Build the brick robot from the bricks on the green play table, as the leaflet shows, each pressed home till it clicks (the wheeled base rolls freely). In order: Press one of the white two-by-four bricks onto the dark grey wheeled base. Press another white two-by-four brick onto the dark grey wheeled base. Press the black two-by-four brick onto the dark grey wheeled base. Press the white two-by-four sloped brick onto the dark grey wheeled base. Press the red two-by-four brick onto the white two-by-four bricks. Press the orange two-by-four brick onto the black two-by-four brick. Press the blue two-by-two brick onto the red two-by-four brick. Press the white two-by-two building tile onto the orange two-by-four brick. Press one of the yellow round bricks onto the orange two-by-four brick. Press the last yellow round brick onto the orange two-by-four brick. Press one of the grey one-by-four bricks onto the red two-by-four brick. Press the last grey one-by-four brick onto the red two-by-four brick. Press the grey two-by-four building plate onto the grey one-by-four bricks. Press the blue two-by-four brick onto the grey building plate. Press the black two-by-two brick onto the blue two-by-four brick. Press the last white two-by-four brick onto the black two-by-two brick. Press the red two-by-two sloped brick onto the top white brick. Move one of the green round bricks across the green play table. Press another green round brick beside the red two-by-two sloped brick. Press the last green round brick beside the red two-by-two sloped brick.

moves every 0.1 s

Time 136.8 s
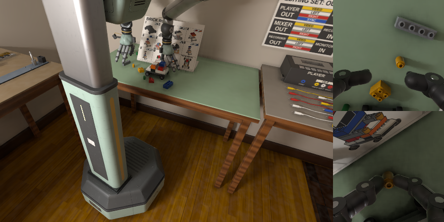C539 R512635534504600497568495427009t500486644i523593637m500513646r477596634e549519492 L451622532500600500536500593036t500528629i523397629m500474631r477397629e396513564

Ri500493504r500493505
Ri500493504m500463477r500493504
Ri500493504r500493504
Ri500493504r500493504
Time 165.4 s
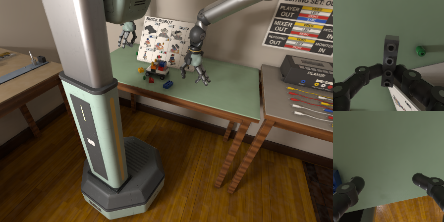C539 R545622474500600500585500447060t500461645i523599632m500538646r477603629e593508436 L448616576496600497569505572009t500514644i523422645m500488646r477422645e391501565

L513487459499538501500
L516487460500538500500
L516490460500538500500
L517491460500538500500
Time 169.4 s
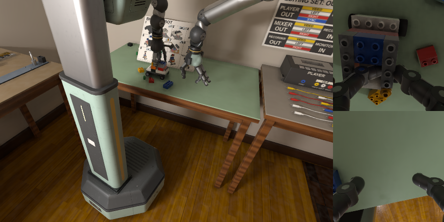C539 R545622474500600500585500447060t500461645i523599632m500538646r477603629e593509436 L498619507502600505467505406008t500513643i523422645m500487645r477422645e460501549

hold
Lt500478489m500534480
L498503500t500489496m500518493
L498500500t500501500m500501500
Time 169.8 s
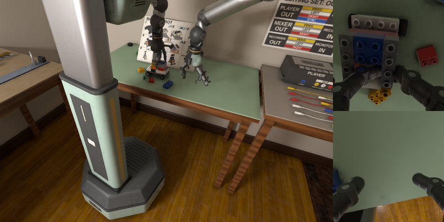C539 R545623474500600500585500447060t500461645i523599632m500538646r477603629e593509436 L498619507502600505467505406009t500514643i523422645m500487646r477422645e460501549

L499500500m500500501
Lm500500499
Lt500500499m500500499
L499498500t500501499m500499499
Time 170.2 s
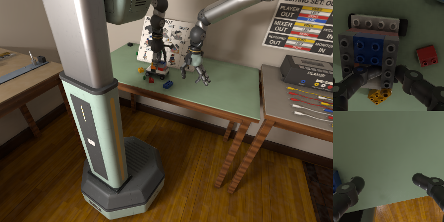C539 R545622474500600500585500447060t500461645i523599632m500538646r477603629e593509436 L498619507502600504467505406013t500516644i523422645m500485646r477422645e460501549

L499489500t500505500i500497499m500495500r500497499
L495481500501498500500t500511501i500488493m500490501r500486493
L478481502500488500500t500513501i500486492m500490501r500483491
L459485505500478499500t500509501i500486492r500484490
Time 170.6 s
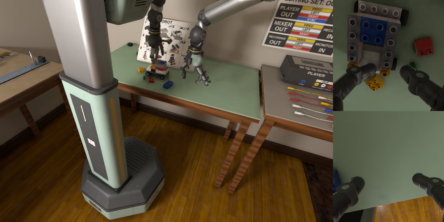C539 R545623474499600500585501447060t500461645i523599632m500538646r477603629e593509436 L492612508501600505479505402031t500525644i523411639m500476647r477409638e457497551

L449491507500473499500t500504501i500489493r500489492
L446497508500471499500i500490493r500492494
L446501507499471499500i500492494r500494495
L447502506499471500500i500494495r500496496
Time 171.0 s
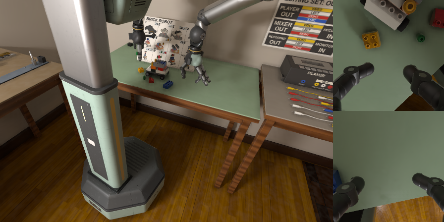C539 R545622474500600500585500447060t500461645i523599632m500538646r477603629e593509436 L469611512501600505522505403036t500528645i523399631m500474647r477400631e440497560

L447503506499471500500e450512515
L447504507499471499500r500497497e433525513
L446506507499471499500i500498498r500498498e424527508
L446506508500471499500e421522500
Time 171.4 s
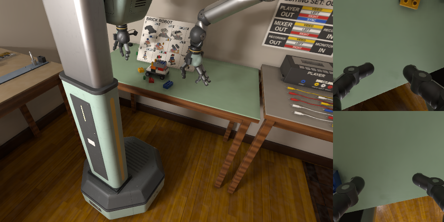C539 R545622474500600500585500447060t500461645i523599632m500538646r477603629e593509435 L449613514500600504558503419036t500528645i523399631m500474647r477401632e412506566

L447507507500471500500e417520491
L448509507499471500500e408517480
L448511507499472499500r500498498e407507469
L448513507499472499500e413497460
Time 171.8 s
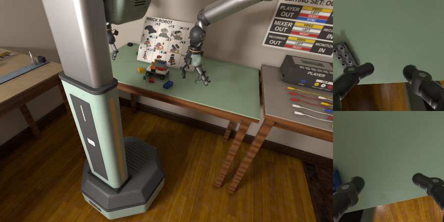C539 R545622474500600500585500447060t500461645i523599632m500538646r477603629e593509435 L426617518500600502587501451036t500528645i523399631m500474647r477402634e373512558

L449516507499472499500r500495495e419495450
L451519507499473499500r500494495
L461523506500479500500
L474524504500486500500
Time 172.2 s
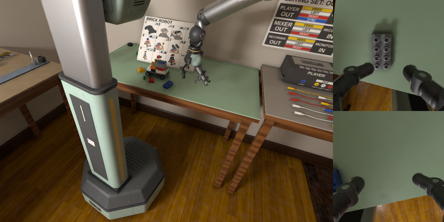C539 R544622474500600500585500447060t500461645i523599632m500538646r477603629e593509436 L405625521500600501599500488036t500528645i523399631m500474647r477400632e346510539

L487515502500493500500
hold
hold
hold
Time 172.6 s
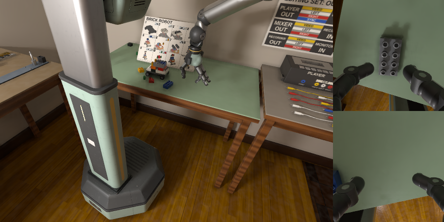C539 R545622474500600500585500447060t500461645i523599632m500538646r477603629e593509436 L402629522500600500600500494036t500528645i523399631m500474647r477398629e344509537

hold
L500500499
Lt500503501m500497501
Lt500514504m500486503
Lt500527504m500469503
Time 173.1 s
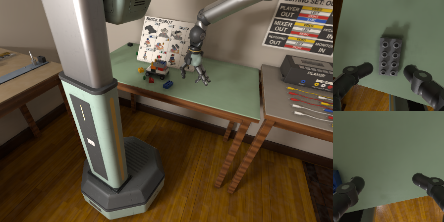C539 R545622474500600500585500447060t500461645i523599632m500538646r477603629e593509436 L402629522500600501600500494042t500530646i523399631m500471648r477397629e344510537

Lt500539501m500463501
Lt500536498m500464497
hold
Lt500515496
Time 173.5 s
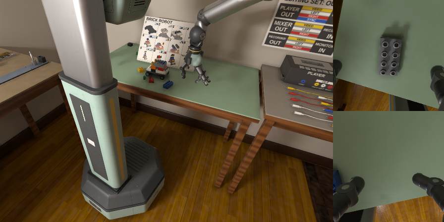C539 R545622474500600500585500447060t500461645i523599632m500538646r477603629e593509436 L402629521500600501600500494120t500568648i523399631m500430648r477397629e344510537

Lt500509497
hold
Lt500499499i500498498m500503500
L500500499t500494500m500507500
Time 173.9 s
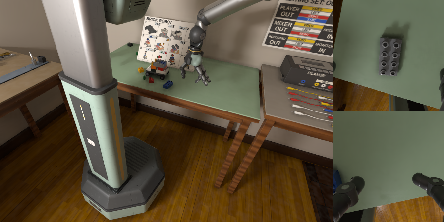C539 R545622474500600500585500447060t500461645i523599632m500538646r477603629e593509436 L402629522500600501600500494126t500575645i523399631m500427647r477397629e344510537

Lt500490500m500510500
L500501499t500490499m500510499
L500501499t500491499m500510499
L500501499t500492499m500510499
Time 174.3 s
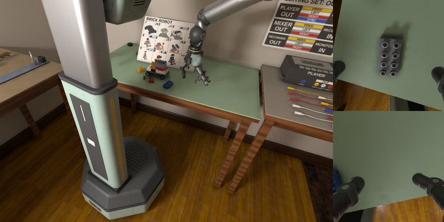C539 R545622474500600500585500447060t500461645i523599632m500538646r477603629e593509436 L402630521500600500600500494109t500565646i523400631m500438647r477397629e344510537

Lt500493500m500511500
L500500499t500494500m500511500
L500501499t500493500m500512499
Lt500492500m500512494
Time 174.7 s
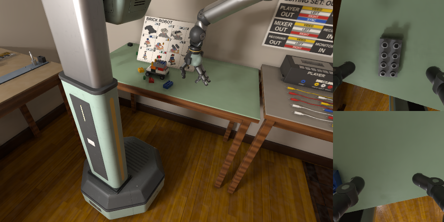C539 R545622474500600500585500447060t500461645i523599632m500538646r477603629e593509436 L402630521500600501600500494087t500557645i523400631m500452646r477397629e344510538

L500501499t500492499m500512489
Lt500491500m500511486
L500500499t500491497m500509489
L500500499t500491494m500504494
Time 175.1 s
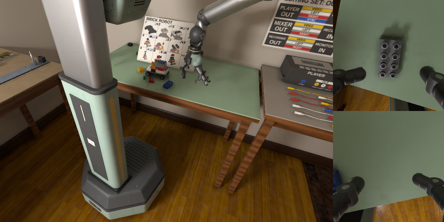C539 R545622474500600500585500447060t500461645i523599632m500538646r477603629e593509436 L402631521500600501600500494063t500548645i523400631m500468633r477397629e345510538

L500505499t500491491m500502498
L499513499t500491488
L499517500t500490488m500501500
L500517500t500493497i500498498m500505499e505512502
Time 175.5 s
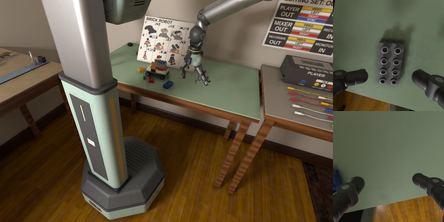C539 R545622474500600500585500447060t500461645i523599632m500538646r477603629e593509436 L402636522500600500600500494048t500535633i523400631m500469631r477397629e347513540

L500516499t500495503i500501500m500513496r500503502
L500513498t500503503i500498498m500499500r500500499
L500508499t500500497m500496501r500499499
L498506500500500500500t500501497i500497498m500493502
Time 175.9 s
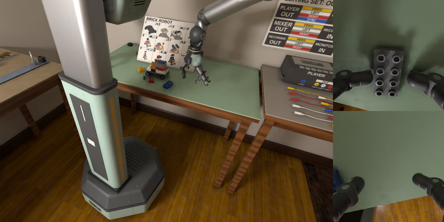C539 R545622474500600500585500447060t500461645i523599632m500538646r477603629e593509436 L403641521500600500600500494040t500531631i523402633m500473630r477399630e348516540

Lt500501498i500497498
Lt500500499i500496496
Li500497497m500498501
L498501499t500494500i500498498m500502501
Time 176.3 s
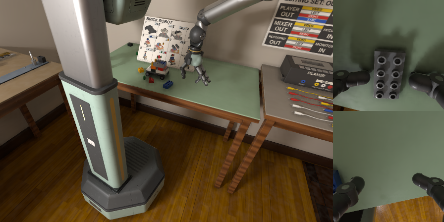C539 R545622474500600500585500447060t500461645i523599632m500538646r477603629e593509436 L403641521500600500600500494042t500532628i523400632m500472629r477397629e348516540

Lt500491501m500506502
Lt500488501m500509502
Lt500498500m500504500r500501501
Lt500493497i500501500m500512495r500504504
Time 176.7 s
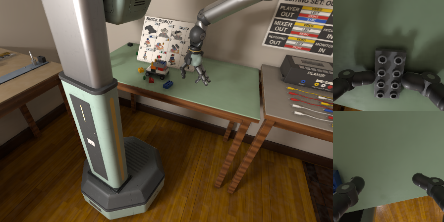C539 R545622474500600500585500447060t500461645i523599632m500538646r477603629e593509436 L402641521500600500600500494028t500524628i523400632m500478630r477397629e348516540

Lt500489494i500503503m500520489r500506505
Lt500487494i500506505m500521489r500506505
Lt500486494i500505504m500521489r500506505
Lt500485494i500506504r500506505
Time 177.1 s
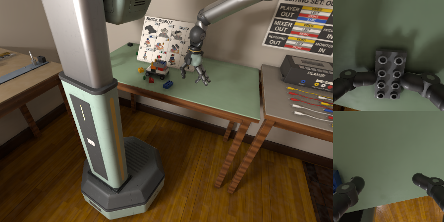C539 R545622474500600500585500447060t500461645i523599632m500538646r477603629e593509436 L402641521500600500600500494026t500523628i523406636m500480629r477400631e348516540

Li500505503m500522489
Li500503502r500506505
L500499500t500486493i500505503m500522488r500507505
L500496500i500507504r500507506
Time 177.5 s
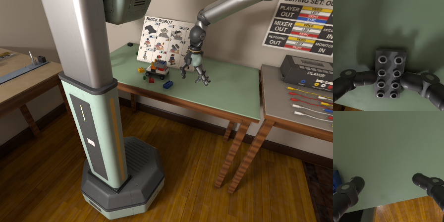C539 R545622474500600500585500447060t500461645i523599632m500538646r477603629e593509436 L402641522500600500600500494025t500523628i523411639m500480630r477402633e348516540

L500491499
L500487499t500487493i500505503m500520489r500506505
L509480498500501500500t500488493i500505503m500518490r500507505
L523468496500502500500t500488494i500505502m500517491r500505503
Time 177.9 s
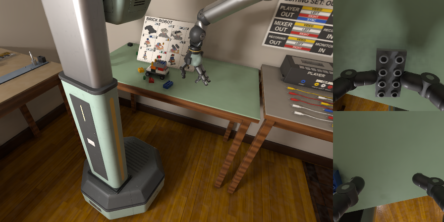C539 R545622474500600500585500447060t500461645i523599632m500538646r477603629e593509436 L405634521500600500600500493025t500523629i523417643m500480630r477410639e347514539

L537464495500503500500t500489494i500503501m500516491r500503502
L548470494500504500500i500502501m500516492
L554477494500504501500i500503501m500515492e563516543
L556482494500505501500t500490494e575515541
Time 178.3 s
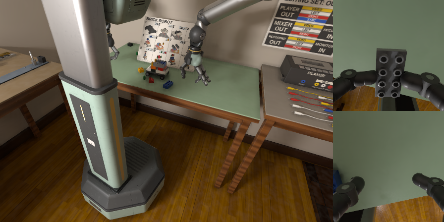C539 R545622474500600500585500447060t500461645i523599632m500538646r477603629e593509436 L423622519501600500599500488025t500523629i523420644m500480630r477414642e363518551

L557485494500505501500e579511534
L559487492500505500500t500490495m500514493e583503527
L558488492500504500500e583490521
L558490493500505500500e583481513
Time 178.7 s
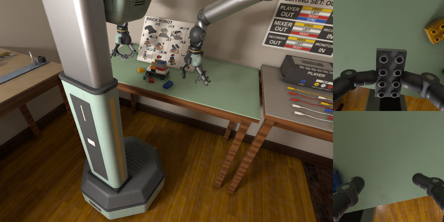C539 R545622474500600500585500447060t500461645i523599632m500538646r477603629e593509436 L449617517500600500598500481025t500523629i523422645m500480630r477413642e399519563

L558491493500505500500e576481504
L559492493500505500500e570481497
L558494493500505500500e561488491
L558495494500505500500e553494487
